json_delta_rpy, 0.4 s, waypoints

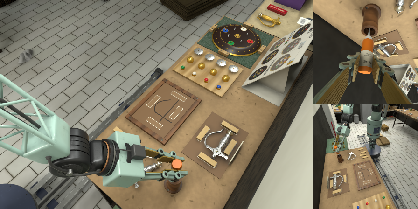R 665 -709 966, 58 -52 -63, 67 74 0, 31. Base. Camera 424 -815 1666, 45 35 -82, 62 -79 0

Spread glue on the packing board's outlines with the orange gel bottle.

{"arm": {"position": {"x": 43.6, "y": 31.9, "z": 47.3}, "grip": 0.16}, "base": {"forward": 0.1, "left": 0.0, "turn_left": 0.0}}
